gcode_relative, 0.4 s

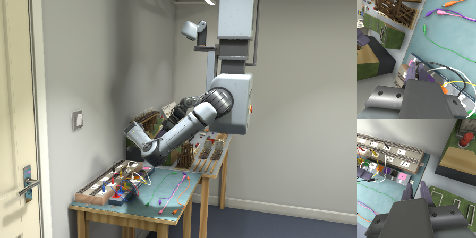R 473 -330 196, 55 33 -76, 51 -86 0, 22. L 448 -118 136, -4 -68 -73, -23 72 -65, 10. Base. Camera -160 1652 735, 24 -95 -20, -97 -25 3

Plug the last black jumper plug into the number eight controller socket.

T2 G91 G1 X21.3 Y-7.5 Z-1.2 A8.4 B17.4 C40.9 S0.3
